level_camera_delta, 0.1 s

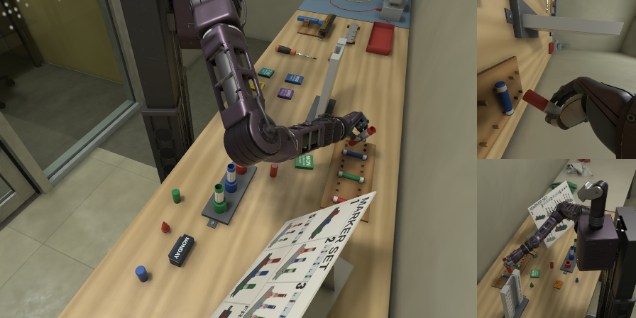R 378 581 654, 83 56 -5, 24 -27 93, 17, tips 13 24 105, 20 53 106, 5 54 105, -9 35 47, -18 35 43. Base. Camera 695, 1 73 69, 100 -2 0

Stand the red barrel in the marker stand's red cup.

R463494491479509477485t501513497i499493498m500495498r500500500l500500500 B500500500
